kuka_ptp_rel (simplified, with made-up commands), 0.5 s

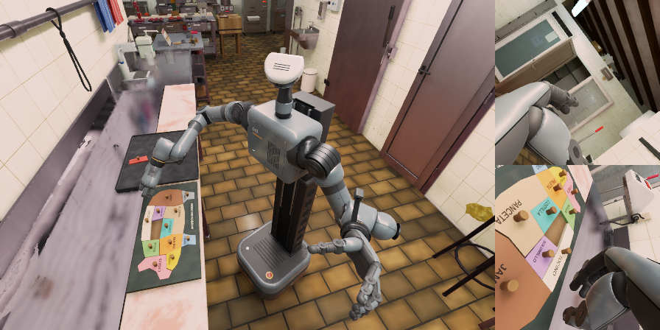R joints 13 69 -25 123 42 -53 -8, 576 -288 92, 37 -34 -87, 65 76 -2, 25, tips 17 27 124, 25 67 125, 6 68 125, -13 40 67. L joints -17 24 66 137 -129 42 -93, 396 504 436, 97 -18 17, -16 -98 -12, 96, tips 17 13 122, 29 -106 123, 6 -107 125, -18 -107 121. Torso joints 710. Base. Camera 638 558 874, -45 -60 -66, -80 60 -1

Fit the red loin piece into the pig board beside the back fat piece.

R: PTP_REL {A1 -10.48, A2 2.99, A3 10.47, A4 -4.72, A5 -4.91, A6 0.05, A7 11.37}
R: GRIP(24.4)
